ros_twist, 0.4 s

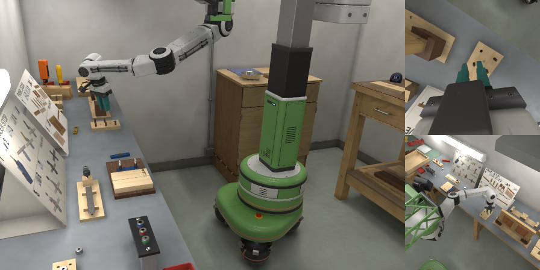R 868 -74 89, -17 -14 -98, -64 77 0, 22. Base. Camera 1001 1582 622, -33 -86 -38, -94 35 4

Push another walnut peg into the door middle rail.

twist: {linear: {x: 0.018, y: 0.014, z: -0.036}, angular: {x: -0.04, y: 0.07, z: 0.01}}
gripper: {position: 0.022}
cmd_vel: {linear: {x: 0.000, y: 0.000}, angular: {z: 0.000}}
